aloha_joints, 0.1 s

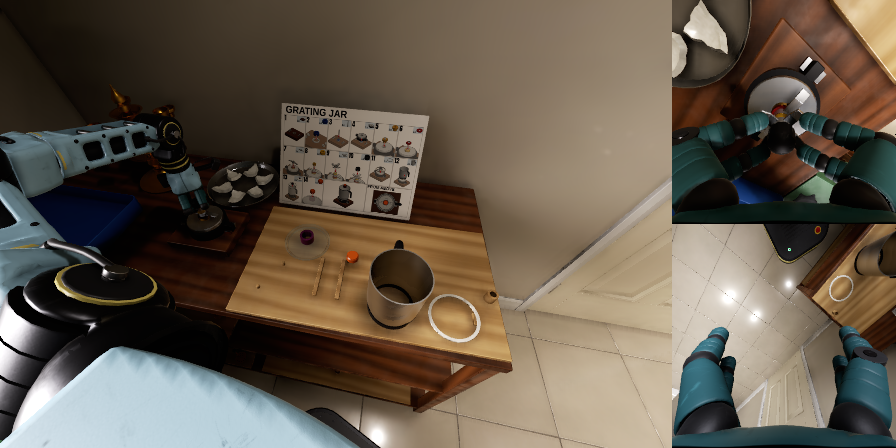R joints 156 59 -117 99 -52 116 160, 365 -298 480, 0 0 -100, 48 88 0, 112, tips 19 -66 131, 19 66 131, -19 66 131, -19 -66 131. L joints 40 97 -61 79 -80 71 -137, 344 624 109, 0 -1 -100, -49 -87 1, 26, tips 19 21 109, 19 -21 109, -19 -21 109, -19 21 109. Torso joints 700. Base. Head 33 49. Camera 118 43 618, 55 36 -75, 54 -84 0
[0.702, 1.690, -1.058, 1.384, -1.404, 1.246, -2.387, 0.23, 0.019, 0.021, 0.109, 0.019, -0.021, 0.109, -0.019, -0.021, 0.109, -0.019, 0.021, 0.109, 2.730, 1.025, -2.040, 1.731, -0.915, 2.018, 2.790, 1.00, 0.019, -0.066, 0.131, 0.019, 0.066, 0.131, -0.019, 0.066, 0.131, -0.019, -0.066, 0.131, 0.700, 0.000, 0.000, 0.000, 0.573, 0.851]

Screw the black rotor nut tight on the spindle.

[0.715, 1.706, -1.037, 1.399, -1.405, 1.281, -2.381, 0.23, 0.019, 0.021, 0.109, 0.019, -0.021, 0.109, -0.019, -0.021, 0.110, -0.019, 0.022, 0.109, 2.730, 1.026, -2.040, 1.732, -0.915, 2.018, 2.790, 1.00, 0.019, -0.066, 0.131, 0.019, 0.066, 0.131, -0.019, 0.066, 0.131, -0.019, -0.066, 0.131, 0.700, 0.000, 0.000, 0.000, 0.572, 0.851]
